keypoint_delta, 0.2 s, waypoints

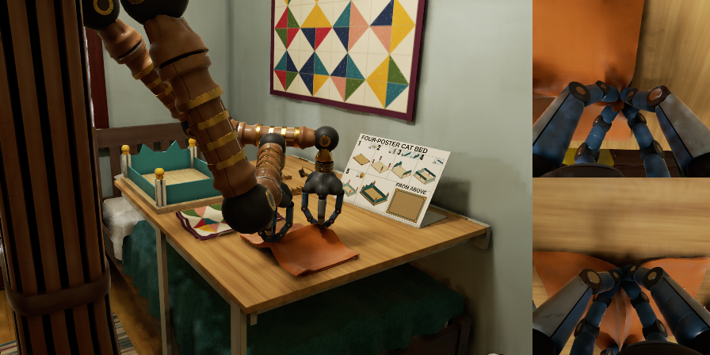R 22 576 1291, 0 100 0, 17 0 99, 2, tips 0 -5 179, 11 2 180, 0 17 178, -13 -3 175. L 191 575 1408, 0 100 0, 17 0 99, 10, tips 0 12 179, 17 -2 177, -1 -18 177, -13 -1 179. Base. Camera 645, 0 29 96, 100 -2 0

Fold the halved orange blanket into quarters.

R500482500501501503499501495t500524482i460498470m499465475r527503481 L500483500499499490502499510t500473482i468501478m501533477r536501472 B500500500
